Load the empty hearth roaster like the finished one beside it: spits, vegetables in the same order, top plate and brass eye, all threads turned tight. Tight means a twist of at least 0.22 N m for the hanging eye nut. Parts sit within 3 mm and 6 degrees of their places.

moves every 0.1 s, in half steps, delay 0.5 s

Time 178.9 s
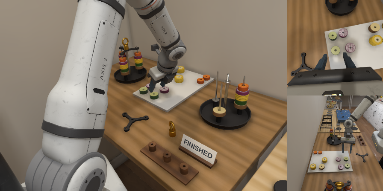C532 R497614448471587540581500559052e482499363

hold
hold
hold
hold
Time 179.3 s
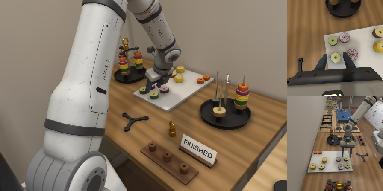C532 R494618453470586540580500560052e482502369

R500518500
R501536499500500500496
R500542500
R500534500
R500520500501500499496
hold
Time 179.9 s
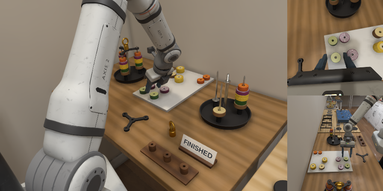C532 R494618453470586541580500560052e482502369

R500500500500500500496
hold
R500500500500500500496
hold
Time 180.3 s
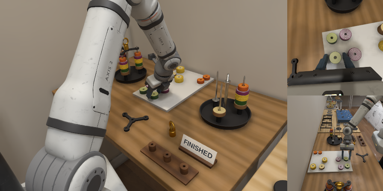C532 R494625453470586541580500560045e483506372

R500500500500500500496
hold
R500500500500500500496
hold
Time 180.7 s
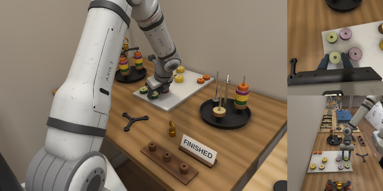C532 R494626453470586541580500560039e484506373

R500498500500500500506
R500482500
R503460497
R514444486500502500500
R532438472500506500500
R556436454500512500500
R575436436500518500500
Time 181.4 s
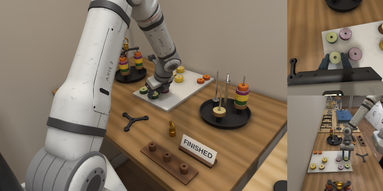C532 R494626453470586541580500560037e484506373

R586438427500524500500
R588440426500526500500
R588442426499528499500
R589442425497528500500
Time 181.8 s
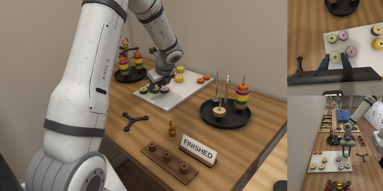C532 R497616450471586541581499558037e482501366

R589444425499528501500
R590448426500528500500
R590450426499526499500
R588452426499524499500
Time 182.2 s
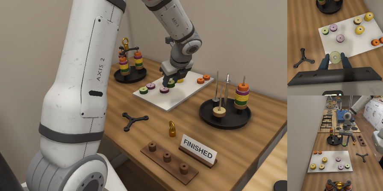C532 R514603436477586546589499545037e484493352

R579460432500518500500
R565470443500512500500
R544490462499506499500
R525506480499504499500
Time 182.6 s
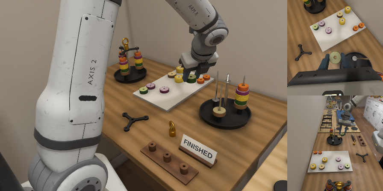C532 R532592420486586549596500527037e483488339

R510512493
hold
R500500500
hold
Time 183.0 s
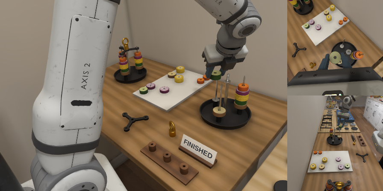C532 R548583406493586551599500514037e484486332

hold
hold
hold
R500512500
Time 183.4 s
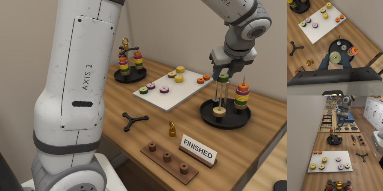C532 R551584403494586550599500512037e486487332

R500528500
R500540500
R500548500
R499566499
R500582500
R500586500
R500578500
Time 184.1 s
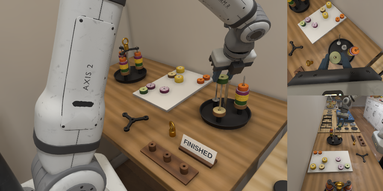C532 R551588404494586550599500512037e488488333

R499558499
R499540499
R500522500
R500510500500500500512
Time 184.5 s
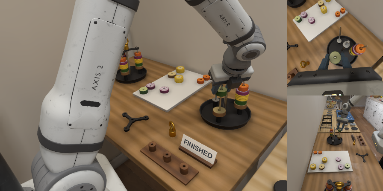C532 R552602404494586550599500512037e495492337

hold
R500500500
hold
R500500500
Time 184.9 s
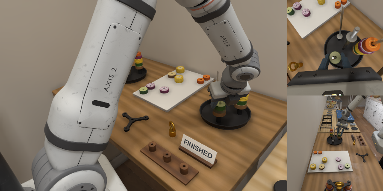C532 R552613404494586550599500512037e500495340

hold
hold
R500480497
R501460496
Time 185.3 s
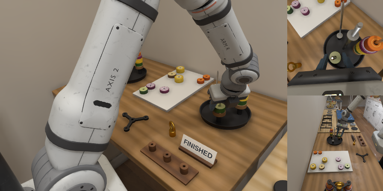C532 R552614404494586550599500512049e500496340

R501438493
R500424492
R498408493
R493396499
R478408520
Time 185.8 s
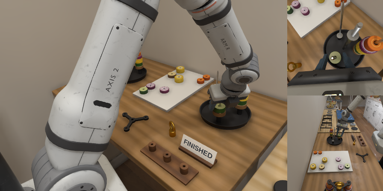C532 R552613404494586550599500512049e500496340

R460430550500500500505
R454460583
R454484606
R464506618
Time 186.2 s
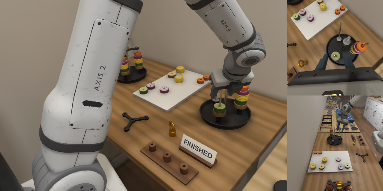C532 R551596402495586550599499512049e489488333

R474520622
R480530622
R480538619
R477544616
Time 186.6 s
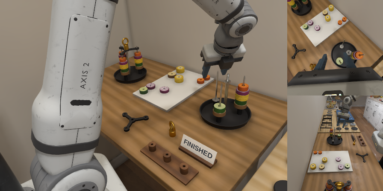C532 R545583411495586550599499512054e483486334

R476550615
R474558611
R473564607
R472568601
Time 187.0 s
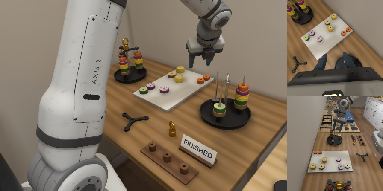C532 R539586436494587550599500512054e486491346

R474570597
R478566584
R482558565
R490546540
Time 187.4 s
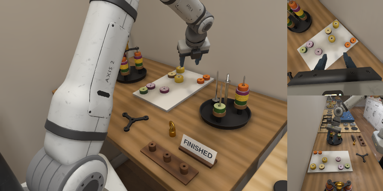C532 R534596459494587550599500512054e489501363

R496536518
R499520504
R499508501
hold
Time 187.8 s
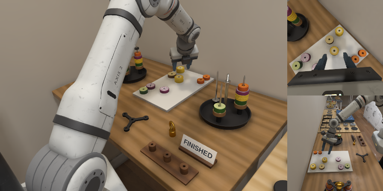C532 R528610479494587550599500512054e491515378

hold
hold
hold
hold
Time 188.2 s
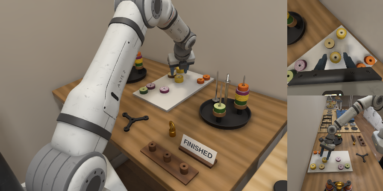C532 R526617485494586550599500512054e491521383

R501518499
R501536499500500500496
R501542499
R500532500
R499518499500500500496
R499510499500500500496
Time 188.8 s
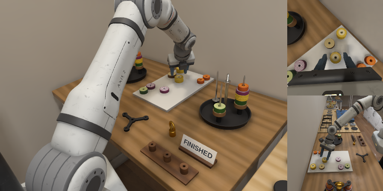C532 R526618485494586550599500512054e491521383

R500502500500500500496
R500500500500500500496
R500498500500500500496
R500498500500500500496
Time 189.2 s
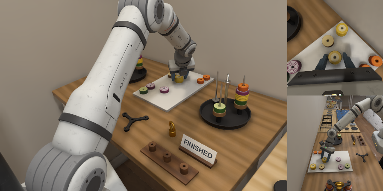C532 R527626485494586550599500512048e493525386

hold
R500498500500500500496
hold
hold
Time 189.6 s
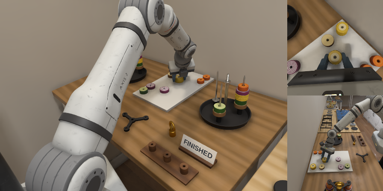C532 R527626485494586550599500512041e493525386

R499480499
R500460497
R504444482
R512440462
R521436432
R529436409
R532438395
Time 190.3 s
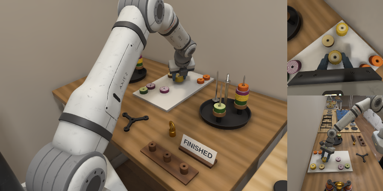C532 R526623485494586550599500512041e493525385

R533438393
R533438393
R533436393
R532436392
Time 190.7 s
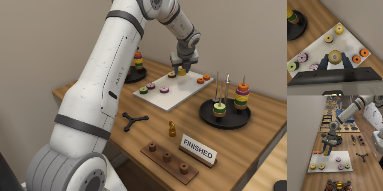C532 R529611475494586550599500512041e492515378

R533436393
R535438392
R535442392
R534454389
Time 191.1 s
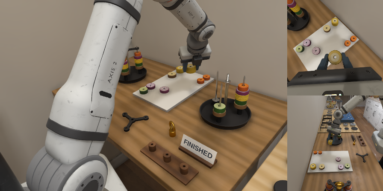C532 R537597450494586551599500512041e490499358

R534470386
R532490397
R527508415
R517522444
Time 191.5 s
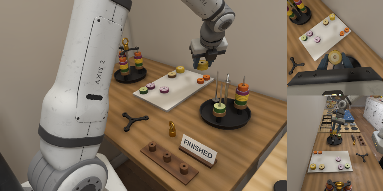C532 R543585431495586551599500512041e488492346

R511526469
R505518489
hold
hold
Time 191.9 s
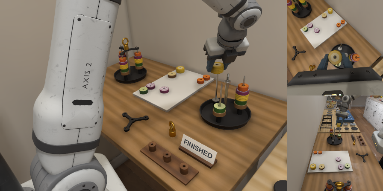C532 R549580409495586551599499512041e485487334

hold
hold
hold
hold
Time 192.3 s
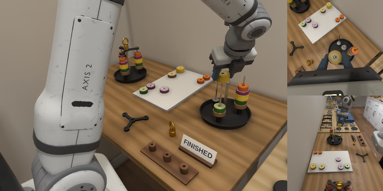C532 R552584403494586550599500512041e486487332

R500512500
R500524500
R500534500
R500538500
R500554500
R500568500
R500572500
R499566499
